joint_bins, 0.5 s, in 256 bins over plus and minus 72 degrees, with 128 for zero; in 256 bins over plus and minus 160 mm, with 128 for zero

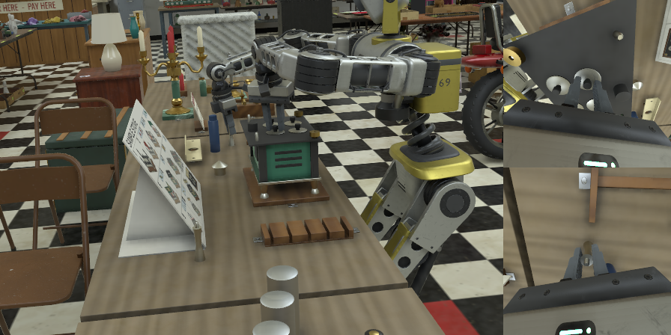R joints 92 61 -106 74 -86 86 -3, 454 -443 55, -17 -5 -98, -26 97 0, 18. L joints 99 29 -89 109 -74 85 -40, 365 37 185, -9 -15 -98, 87 -50 0, 23. Torso joints 355. Base. Camera 575 1597 596, -9 -94 -32, -99 11 -6

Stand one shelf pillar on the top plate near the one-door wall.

142 124 129 147 133 140 151 0 133 141 130 119 131 140 108 77 128 128 128 128
